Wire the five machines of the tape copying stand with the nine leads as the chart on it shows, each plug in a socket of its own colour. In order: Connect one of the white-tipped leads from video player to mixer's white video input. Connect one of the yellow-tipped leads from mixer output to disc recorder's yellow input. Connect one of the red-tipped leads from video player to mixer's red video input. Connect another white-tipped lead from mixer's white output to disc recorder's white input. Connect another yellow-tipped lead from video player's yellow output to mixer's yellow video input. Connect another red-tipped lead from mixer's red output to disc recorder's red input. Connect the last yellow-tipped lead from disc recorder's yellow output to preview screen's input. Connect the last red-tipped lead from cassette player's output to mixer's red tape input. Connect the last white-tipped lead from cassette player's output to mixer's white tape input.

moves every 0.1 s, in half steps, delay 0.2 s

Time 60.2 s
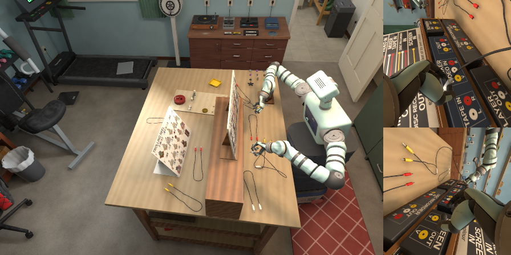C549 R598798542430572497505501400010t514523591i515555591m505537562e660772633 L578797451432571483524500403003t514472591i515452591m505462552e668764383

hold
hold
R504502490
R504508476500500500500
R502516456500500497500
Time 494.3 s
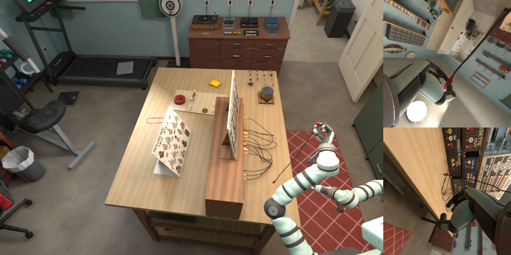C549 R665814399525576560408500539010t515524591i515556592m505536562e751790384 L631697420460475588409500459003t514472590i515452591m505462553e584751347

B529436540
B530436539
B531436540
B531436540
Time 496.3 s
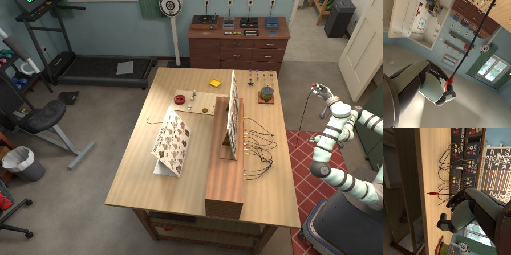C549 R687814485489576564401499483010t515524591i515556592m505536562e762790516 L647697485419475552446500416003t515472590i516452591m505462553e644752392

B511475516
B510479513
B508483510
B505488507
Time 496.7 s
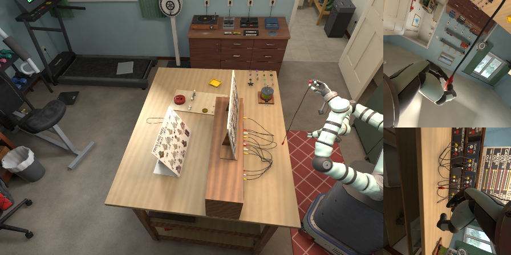C549 R687814494485576563403499478010t515524591i515556592m505536562e760790530 L647697492416475547451500413003t516472590i516452591m505462553e649752399

B503494504
B502498502
B508499500
B519497500
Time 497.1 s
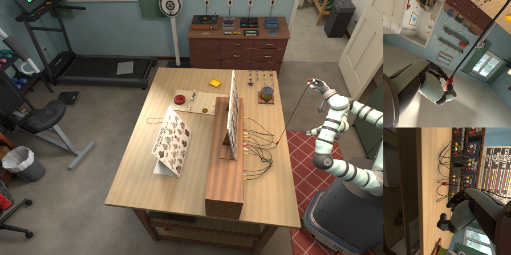C549 R686814498483576562403499475010t515524591i515556592m505536562e758790535 L647697495415475546453500412003t516472590i516452591m505462553e651752402

B530495500
B539493500
B547492500
B552491500
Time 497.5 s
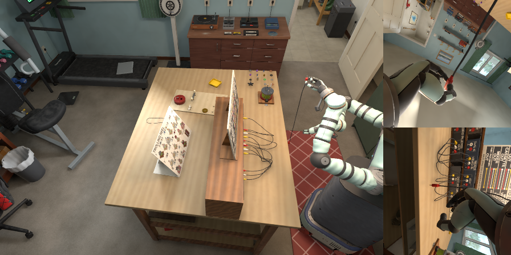C549 R681814502483576563403499475010t515524591i515556592m505536562e753790541 L642697498415474545453500412003t516472590i516452591m505462553e646753408

B553491500
B551491500
B547492500
B540493500
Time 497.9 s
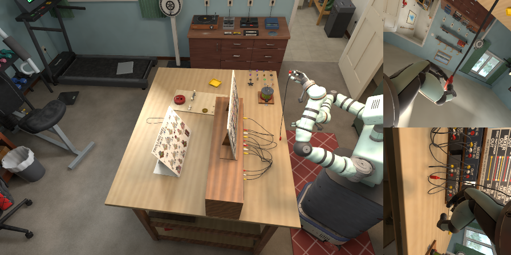C549 R666815521484576562403499475010t515524591i515556592m505536562e739790558 L626698518414475545453500412003t516472590i516452591m505462553e631753425

B532495500
B521497501
B509498500
hold
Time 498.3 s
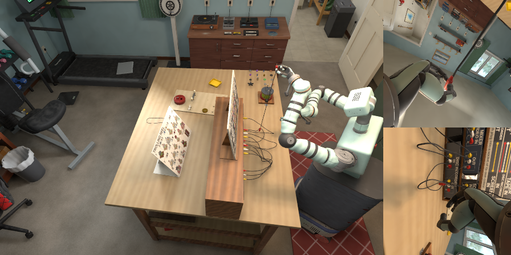C549 R652815535484576563403500475010t515524591i515556592m505536562e727789572 L611699531414476545453500412003t516472590i516452591m505462553e620752439

hold
hold
hold
hold
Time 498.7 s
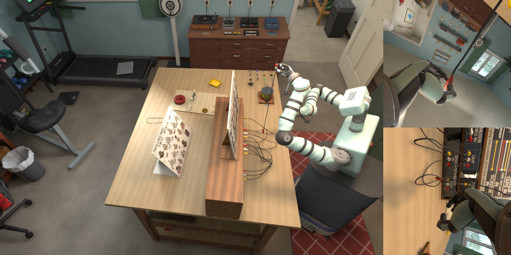C549 R654814536483576563403499475010t515524591i515556592m505536562e727789576 L615696532415474545453500412003t516472590i516452591m505462553e619750442

hold
hold
hold
Lt499495498
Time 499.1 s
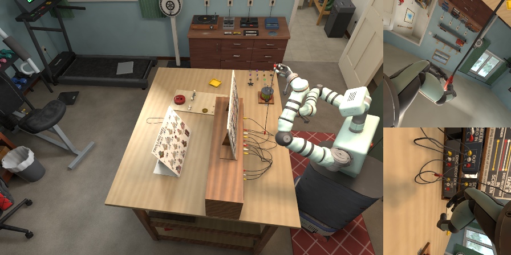C549 R652815536484576563403500475010t515524591i515556592m505536562e727789575 L611698533414475545453500412003t516472590i516452591m505462553e619751442

L503502497
hold
hold
hold
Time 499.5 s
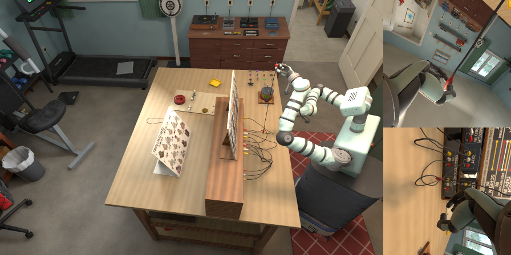C549 R653814536483576563403499475010t515524591i515556592m505536562e727789575 L613697532415475545453500412003t515472590i516452591m505462553e619751442

R513504507 L511500506
R518508519500498500500 L513500513
R527516533499496499500 L517502523
R535522544 L522502531
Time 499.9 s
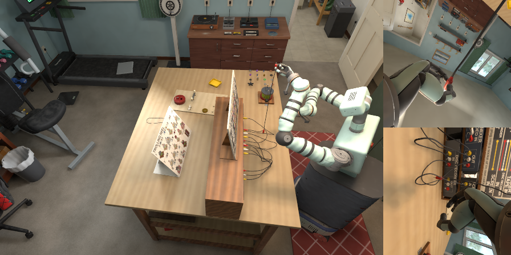C549 R653815537484576563403499475010t515524591i515556592m505536562e728789576 L613697533415475545453500412003t515472590i516452592m505462553e619750442

R534520543497498500500 L528504540
R528516534 L528504543
R518512521 L528502543
L526502541501500501500
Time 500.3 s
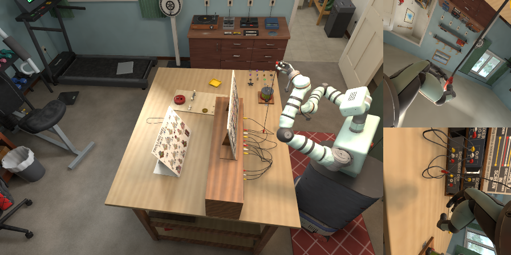C549 R659818545482577561404500473010t515524591i515556592m505536562e741791580 L616697539415475545453500412003t515472590i516452592m505462553e622750448

R504502501500498500500 L525504543
L526504544
L529504544
L531504543
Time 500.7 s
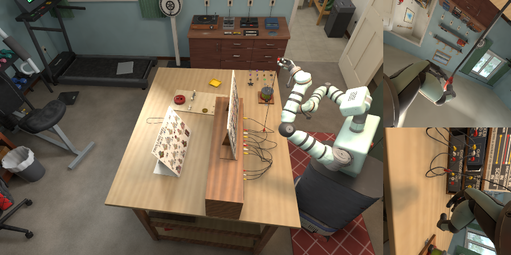C549 R661820548482577561404500472010t515524591i515556592m505536562e745791581 L621698549414474545453500412003t515472590i516452592m505462553e627749456

L531502543
L528504543500498500500
L525510537t501495498i500505498
L521514530t502494497i501506497
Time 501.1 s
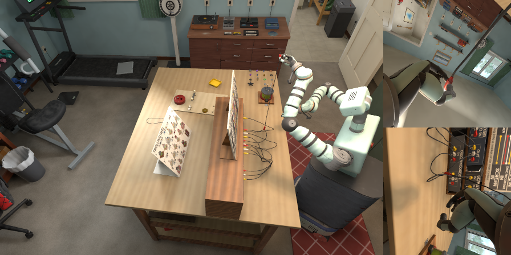C549 R661820548482577561404500472010t515524591i515556592m505536562e745791581 L626698559415474545453500412003t514472590i516452592m505462553e633748464

L515518521t501495498i500504498
L511522511i501504498
L507522504
L506518500
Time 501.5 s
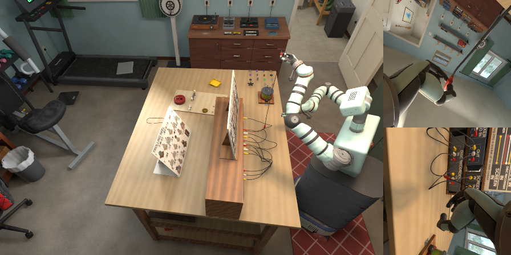C549 R661820548482577561404500472010t515524591i515556592m505536562e745791581 L630701566414474544454500411003t515472590i515452592m505462553e638748470

L506516500
L506516500
L507518499
L506524494
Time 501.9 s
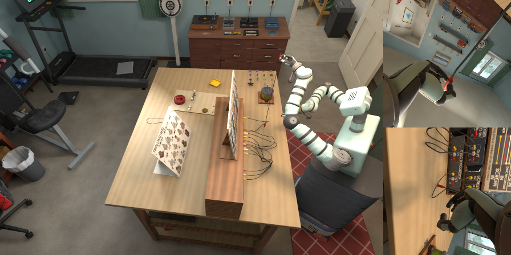C549 R661820548482577561404500472010t515524591i515556592m505536562e745791581 L630705566414474544454500411003t515472590i516452592m505462553e637751470

L503538486497500497500
L503548475496500496500
L505558462496500493500i501505497
L503564452494500489500t501494498i501506497
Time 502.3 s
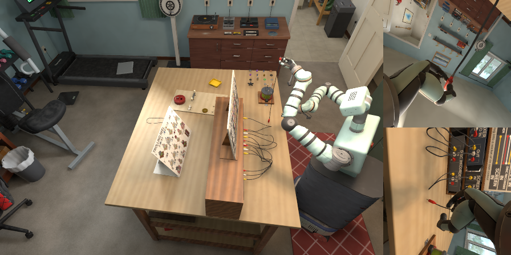C549 R661820548482577561404500472010t515524591i515556592m505536562e745791581 L630710565414475545454500411003t515472590i516452592m505462553e634755469

L502570448492500483500t501493497i501507496e454542453
L503574446489500480500t501492496i501508496e458544454
L501578446488498476500t501491495i501509495e462550456
L499580448485498473500t501490495
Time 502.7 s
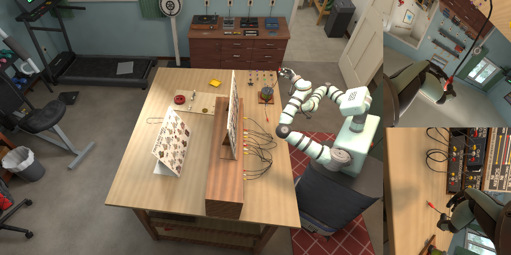C549 R661820548482577561404500472010t515524591i515556592m505536562e745791581 L630724555413484546453500412002t515472590i516452592m505462553e626764463

L499582448483500472500
L498582446483500469500
L498582446483500469500
L498584446483498469500
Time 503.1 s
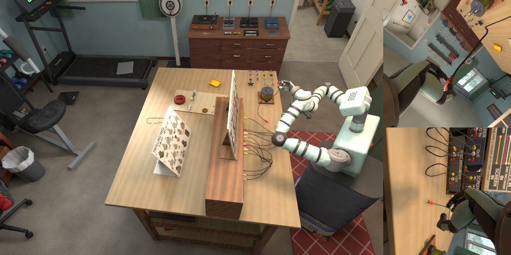C549 R661820548482577561404500472010t515524591i515556592m505536562e745791581 L629743543412506547453500412002t516472590i515452591m505462553e620774455

L498584446482498470500
L496584448482500470500
L498582446483500469500
L498584446483500469500
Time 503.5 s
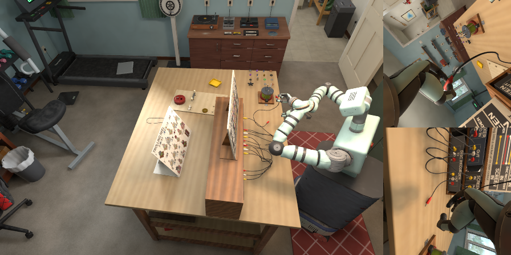C549 R661820548482577561404500472010t515524591i515556592m505536562e745792581 L627762531416531544453500412002t516471590i515452591m505462553e615782445

L498584446482500470500
L499582448482500470500
L499574453485500473500
L499562462488500476500
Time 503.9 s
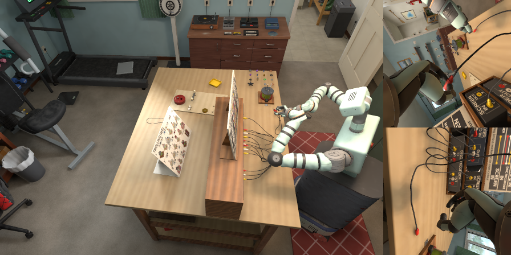C549 R661820548482577561404500472010t515524591i515556592m505536562e745792581 L626781518426554540453500412002t516471590i515452591m505462553e612789430

L500546472489500483500
L503528483493500490500t500492496
L504514493t500493497i502507496
Lt499496499i501504498
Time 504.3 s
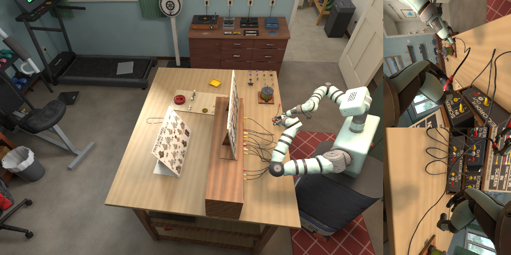C549 R661820548482577561404500472010t515524591i515556592m505536562e745792581 L625795509436569534453500412002t516471590i515452591m505462553e612795418

L507500501499498499500
Lt500496498
hold
L504500501
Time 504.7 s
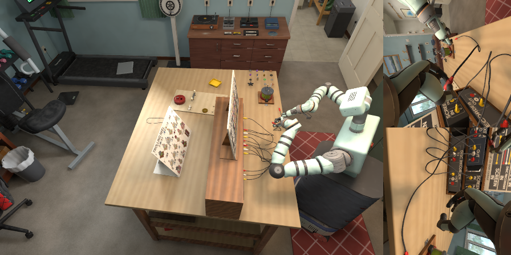C549 R661820548482577561404500472010t515524591i515556592m505536562e745792581 L625797508438571533453500412003t515472591i516452592m505462553e612795417

hold
L506500500
hold
hold
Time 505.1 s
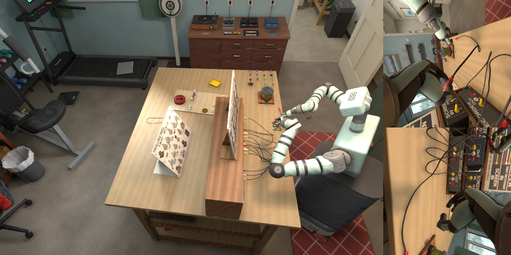C549 R661820548482577561404500472010t515524591i515556592m505536562e745792581 L625797508438571533453500411003t515472590i516452592m505462553e612795417

R504500499
L508500500
R504502499
R504502499
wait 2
R506502511499504499500
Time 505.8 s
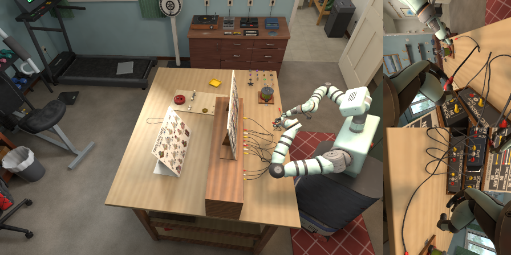C549 R661820548482577561404500472010t515524591i515556592m505536562e745792581 L625797508438571533453500411003t515472590i516452592m505462553e612795417

R508506526497506500500
R514510545497510500500
R518514567497514500500
R519518582497518500500
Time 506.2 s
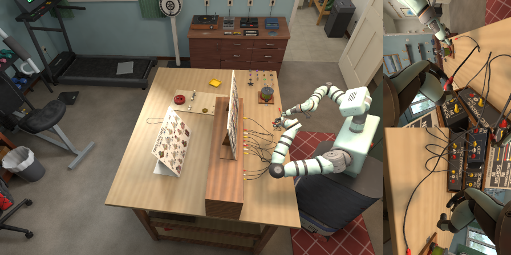C549 R661820551484578561403500475010t515524591i515556592m505536562e747791582 L625797508438571533453500412003t515472590i516452592m505462553e612795417

R522520591496520499500
R523520595494520500500
R523522595496520501500
R522524588497520500500
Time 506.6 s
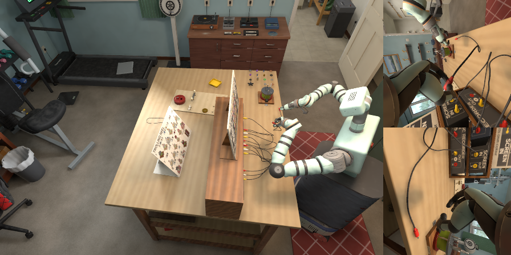C549 R665824570493580559401500488010t515524591i515556592m505536562e758790583 L625797508438571533453500412003t515472590i516452592m505462553e612795417

R519530577497518500500
R515540558497512500500
R511546537499508501500
R508550517
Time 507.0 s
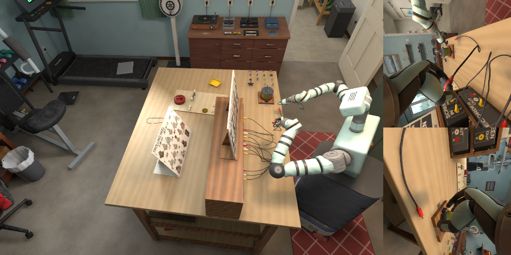C549 R669830588502582557400501502010t515524591i515556592m505536562e766790583 L625797508438571533453500412003t515472590i516452592m505462553e612795417

R504548504
R503536500
R504522499
R504510499
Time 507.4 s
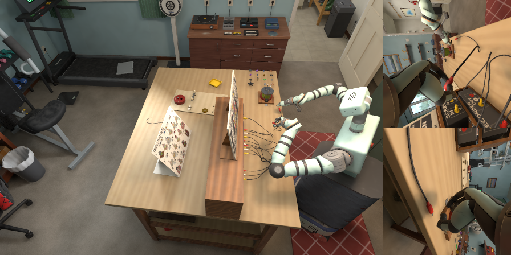C549 R670840592503582557400500505010t515524591i515556592m505536562e767795582 L625797508438571533453500411003t515472590i516452592m505462553e612795417

hold
R504502501
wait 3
R504508501
R503516503
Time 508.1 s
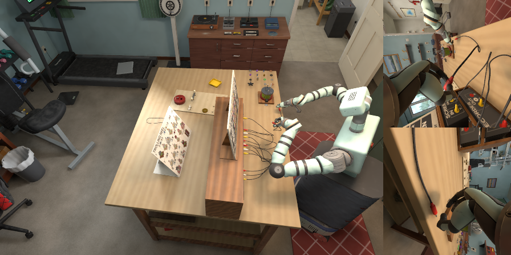C549 R670842591503582557400500505010t515524591i515556592m505536562e767797582 L625797508438571533453500411003t515472590i516452592m505462553e612795417

R503524503e470514498
R503530503
R503530503
R504528501
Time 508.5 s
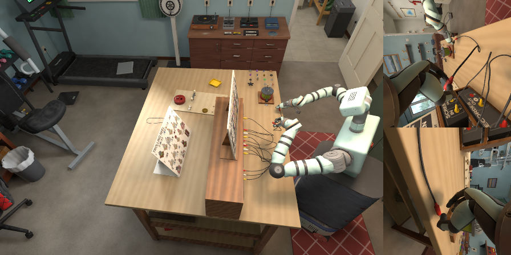C549 R670846592503582557400500505010t515524591i515556592m505536562e767798582 L625797508438571533453500411003t515472590i516452592m505462553e612795417

R504520501
R503512500
R503508500
hold
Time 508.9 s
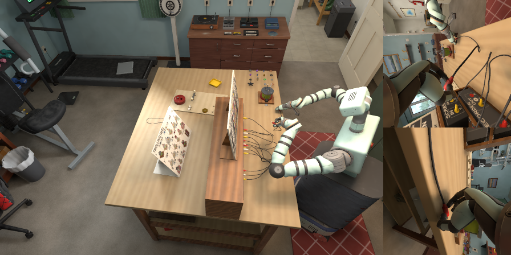C549 R670851592503582557400500505010t515524591i515556592m505536562e767800581 L625797508438571533453500411003t515472590i516452592m505462553e612795417

L504500501
hold
Rt500502500i500497500
Rt500504500i500495500
hold
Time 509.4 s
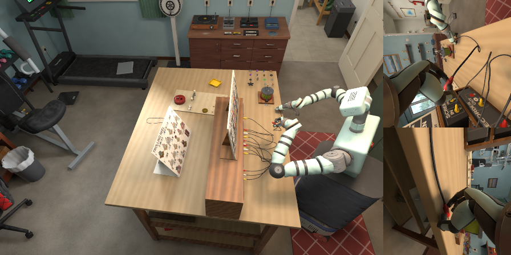C549 R670851592503582557400500505009t514524590i515556592m505536562e766801581 L625797508438571533453500412003t515472590i516452592m505462553e612795417

Rt500503500i500495500
Ri500495500
Rt500502500
Rt500499499i500499499
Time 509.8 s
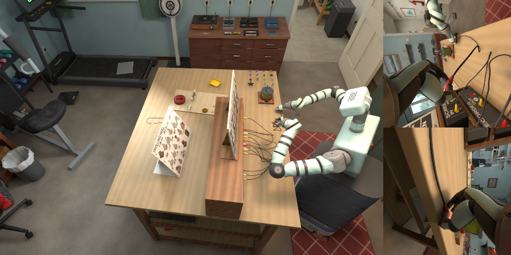C549 R670851592503582557400500505003t514527591i515551592m505536562e766801581 L625797508438571533453500411003t515472590i516452592m505462553e612795417

Rt501503497i501496497m500500498
Rt501507496i501492496m500500497
Rt501508496i501492496
Rt501506497i501493497m500500497
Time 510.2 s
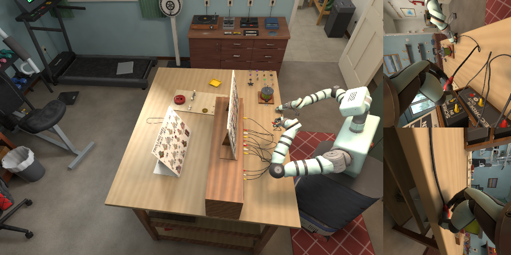C549 R670851592503582557400500505002t515528589i515549590m505536561e766801581 L625797508438571533453500411003t515472590i516452592m505462553e612795417

Rt501507497
Rt501504498i501495498m500500497
Rt500505498
Rt500506497i501493497m500500497
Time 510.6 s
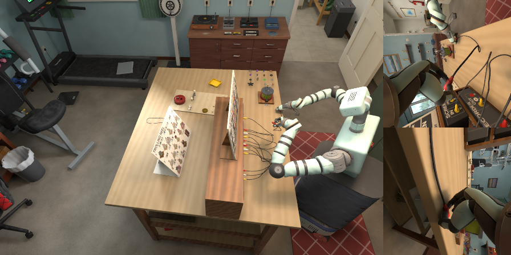C549 R670851592503582557400500505002t515528589i515549591m505536558e766801581 L625797508438571533453500411003t515472590i516452592m505462553e612795417

Rt500507497i501493496 L506500500499502501500
R504498501t501507497m500500498 L504500493499504501500
R504492501t501509496i502491496m500501498 L500500483500508500500e507520465
R504480499t501508497i502492497 L497500469500514500500
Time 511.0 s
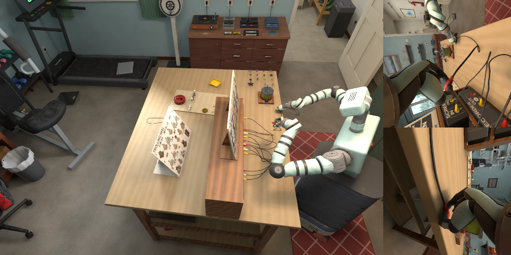C549 R670851592503582557400500505002t515528590i515549591m505536555e766801581 L625797508438571533453500412003t515472590i516452592m505462553e612795417

R504470499t501505499i501495499 L493500456500520500500
R503458500t501503499i500496498m500501499 L492500455500520500500
R503446500 L493500462500518500500t502494498i501506497
R504440493503494500500 L497500477499512501500t502493497
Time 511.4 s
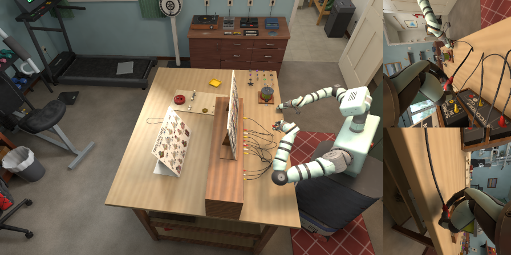C549 R670846592503582557400500505002t515528590i516548592m505537553e767798581 L623797500443571541442500418003t515472590i516452592m505462553e613796406

R506440486503488500500t500504498 L502500490499506501500t501494498
R509446477503480500500 Lt500496498i500504497
R509452469504474501500t500505498i500496498
R509456460504470501500t500506497i500494497
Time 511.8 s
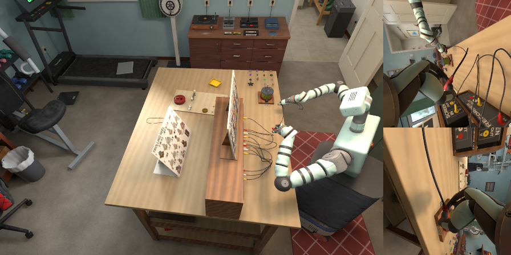C549 R670832589499581558400500498003t515528590i516548591m505538552e768791583 L621797495446571545436500423002t516472591i516452592m505462553e615796397

R509456458504468501500t500507497i501494497
R509458458506468503500t501508497i502493496 L504500501
R509458460506468503500t501509496i502492495
R509458460504468501500i501491495
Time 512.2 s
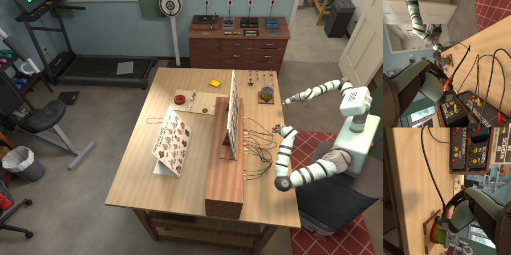C549 R671822581484578560403500475003t515528590i515548591m505538552e773784583 L621797495446571545436500423003t516472590i515452591m505462553e615796397

R509458458504466501500t501510496i501490495
R509458458506466503500
R510458459504468504500
R510458459503468506500
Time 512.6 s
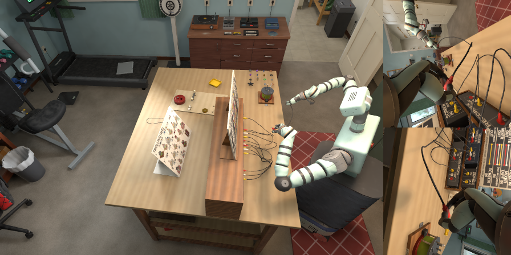C549 R671812571468575558413501451002t515528590i516548592m505538552e777777582 L621797495446571545436500423003t516472590i515452591m505462553e615796397

R509458460503466506500
R509462466503470503500
R509468472503476503500
R507478479501482504500
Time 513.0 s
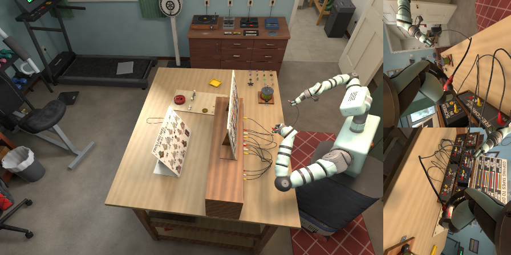C549 R672802561453572550427500431002t514529590i517548592m505538552e781771581 L621797495446571545436500423003t516472590i515452591m505462553e615796397

R506488489500488503500t502508497i500491495
R506496497t502505498i499494497
R506500500t502504498i499495497
hold
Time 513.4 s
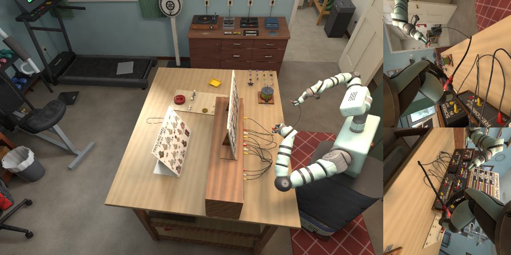C549 R672797557446571545436500423002t514529590i517548592m505538552e782768580 L621797495446571545436500423003t516472590i515452591m505462553e615796397

hold
hold
hold
hold
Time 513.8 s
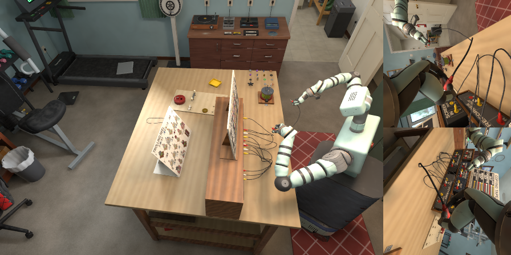C549 R672797556446571545436500423003t516528590i515548592m505538552e782768580 L621797495446571545436500423003t516472590i515452591m505462553e615796397

R507502504
hold
hold
hold
Le503496489
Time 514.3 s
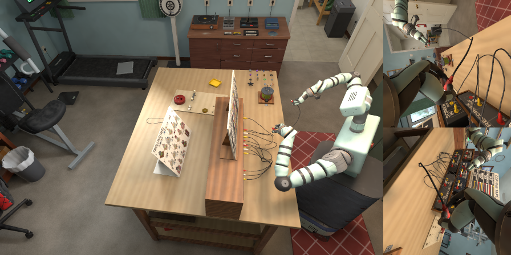C549 R672797557446571545436500423003t516528590i515548592m505538552e782768580 L621797495446571545436500423003t516472590i515452591m505462553e615796397

Le500462472
Le502436465
Lt499494498i501506498e505430468
Lt499493497i501507497e507432473
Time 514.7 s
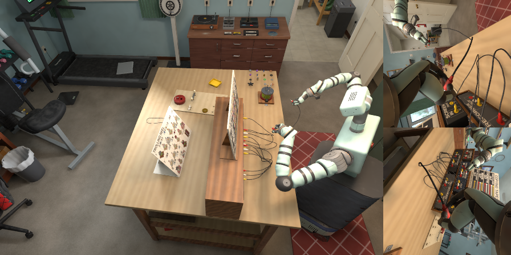C549 R672797557446571545436500423003t516528590i515548592m505538552e782768580 L621797495446571545436499423003t516472590i515452591m505462553e615791395

L507500501t500492497e509440477
L507500501t501491496i502509495e509456486
Lt501490495i502510494
Lt501493497i502508496
